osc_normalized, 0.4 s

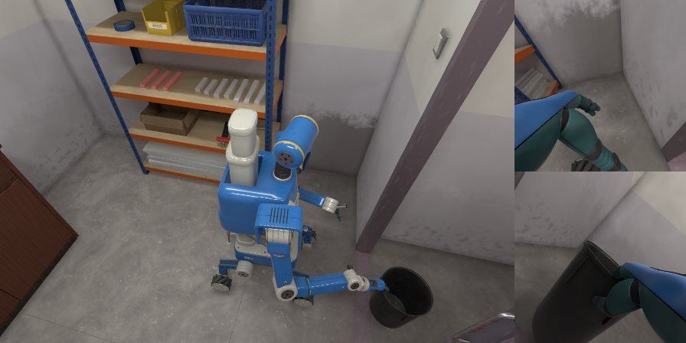R 593 -183 296, 36 5 -93, 92 11 36, 0, tips 16 50 121, 20 65 124, 4 63 124. L 378 215 364, 43 -3 -90, 25 -96 15, 96, tips 15 12 123, 21 -106 124, 4 -106 125. Base. Camera 101 -804 1733, -13 67 -73, 98 18 -1

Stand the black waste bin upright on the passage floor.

[0.452, -0.108, -0.117, 0.003, 0.011, -0.093, 1.00, 0.000, 0.000, 0.000, 0.000, 0.000, 0.000, 0.000, 0.000, 0.000, 0.000, 0.000, 0.000, 0.000, 0.000, 0.000, -1.00, 0.000, 0.000, 0.000, 0.000, 0.000, 0.000, 0.000, 0.000, 0.000, 0.000, 0.000, 0.000]
